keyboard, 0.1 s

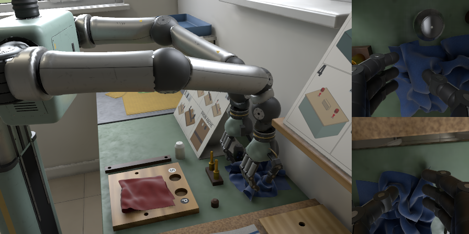R 222 596 782, 0 100 0, -97 0 -24, 32, tips 0 -26 145, 23 24 147, 0 24 147, -23 24 147. L 179 596 926, 0 100 0, 100 0 7, 32, tips 0 26 145, 23 -24 147, 0 -24 147, -23 -24 147. Base. Camera 662, -2 43 90, 100 6 0

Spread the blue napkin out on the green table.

R> a2 f5 L> f5
